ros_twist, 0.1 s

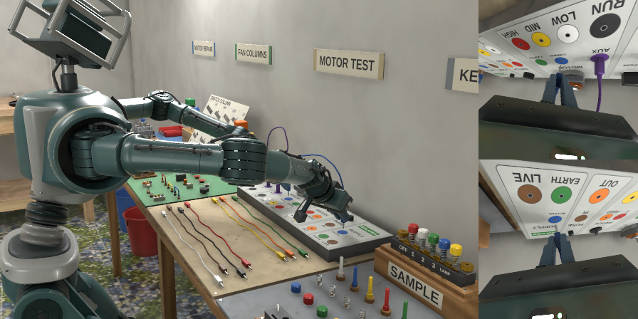R 661 -222 86, 66 25 -71, -35 94 0, 11. L 655 76 85, 62 -35 -71, 51 86 2, 11. Base. Camera -63 -1224 572, 38 89 -26, 92 -40 -1

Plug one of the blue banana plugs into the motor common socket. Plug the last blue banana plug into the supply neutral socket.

right_twist: {linear: {x: 0.001, y: 0.001, z: -0.010}, angular: {x: 0.00, y: 0.00, z: 0.00}}
right_gripper: {position: 0.000}
left_twist: {linear: {x: 0.001, y: 0.000, z: -0.016}, angular: {x: 0.00, y: 0.00, z: 0.00}}
left_gripper: {position: 0.000}
cmd_vel: {linear: {x: 0.000, y: 0.000}, angular: {z: 0.00}}
